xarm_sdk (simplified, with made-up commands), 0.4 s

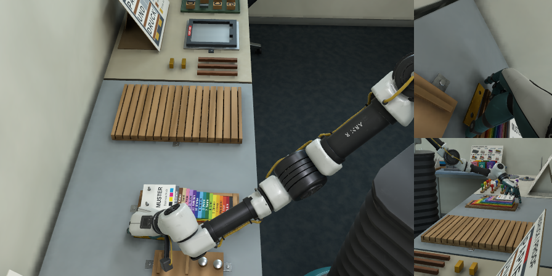R 523 -508 819, -26 -29 -92, 72 -70 2, 68, tips 15 -10 124, 16 103 125, 6 43 75, -10 41 66, -21 39 60. Base. Camera 747 57 1853, -41 -54 -74, -79 61 0
arm.set_servo_cartesian([522.6, -508.0, 819.0, 178.9, 23.0, 45.3])
arm.set_gripper_position(601)
arm.move_thumb(15.3, -9.8, 123.8)
arm.move_index(15.6, 103.1, 124.6)
arm.move_middle(6.0, 43.2, 74.6)
arm.move_ring(-9.9, 40.7, 65.8)
arm.move_little(-21.1, 38.7, 59.9)
base.move(0.0, 0.0, 0.0)

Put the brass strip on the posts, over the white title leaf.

arm.set_servo_cartesian([522.0, -507.8, 813.1, 178.8, 22.9, 45.3])
arm.set_gripper_position(602)
arm.move_thumb(15.2, -9.9, 124.1)
arm.move_index(15.5, 103.3, 124.9)
arm.move_middle(6.0, 43.2, 74.5)
arm.move_ring(-9.9, 40.7, 65.9)
arm.move_little(-20.8, 38.8, 59.9)
base.move(-0.1, -0.1, 0.0)
